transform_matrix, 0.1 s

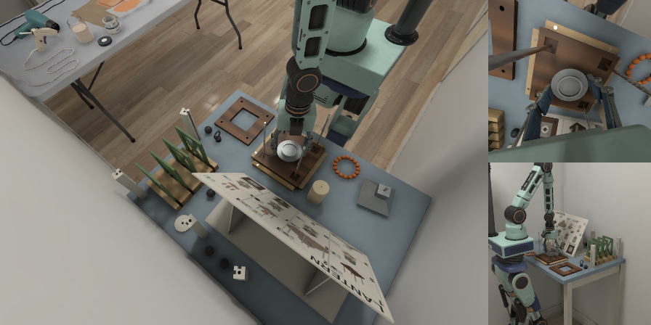R 325 48 51, 7 6 -100, -56 83 1, 77. Base. Camera 692 203 698, -33 -33 -88, -63 78 -6
matrix: -0.826 -0.558 0.075 0.325 -0.555 0.830 0.059 0.048 -0.095 0.007 -0.995 0.051; gripper: 0.077
base: 0.000 0.000 0.000

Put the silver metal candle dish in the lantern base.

matrix: -0.827 -0.558 0.070 0.322 -0.555 0.830 0.057 0.048 -0.090 0.008 -0.996 0.055; gripper: 0.068
